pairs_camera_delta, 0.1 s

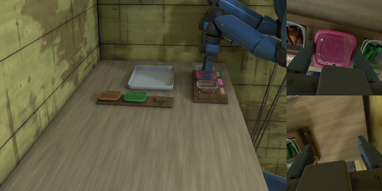R 283 -225 1642, -16 89 42, 21 -38 90, 94. L 256 -96 1430, -11 92 38, 9 -37 92, 82. Base. Camera 520, -1 -93 -38

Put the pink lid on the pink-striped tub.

R: position x=+0 y=+0 z=+0 | L: position x=+0 y=+6 z=+3 rotation rx=+0.5 ry=+0.0 rz=-0.1 grip=+4 | base forward=+0 left=+0 turn_left=+0.0
